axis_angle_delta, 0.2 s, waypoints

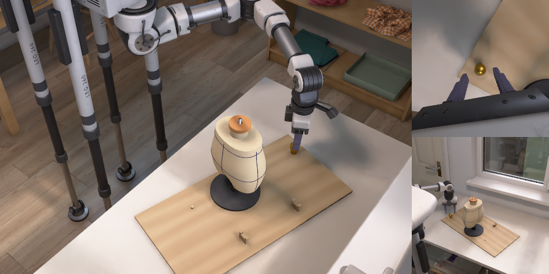R 744 130 72, 0 -1 -100, 50 -86 0, 56. Base. Camera 1187 -836 1121, -45 54 -71, 77 64 0

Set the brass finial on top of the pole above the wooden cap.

position: 0.0 0.0 -2.2
base: 0.0 0.0 0.0
